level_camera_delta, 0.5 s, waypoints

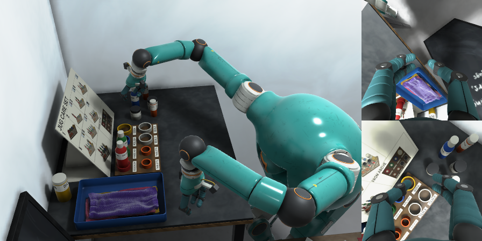R -233 939 1389, -29 91 30, 72 0 69, 42, tips 0 -30 145, 12 29 147, -12 29 146. L 11 946 791, -1 100 0, -56 0 -83, 24, tips 0 21 145, 12 -20 146, -12 -21 146. Base. Camera 1110, -2 61 79, 100 3 0

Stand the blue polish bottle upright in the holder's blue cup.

R501530639498484498501t500500500i500501500m500500500 L500500500500500500501t500501500i500500500m500499501 B500500500
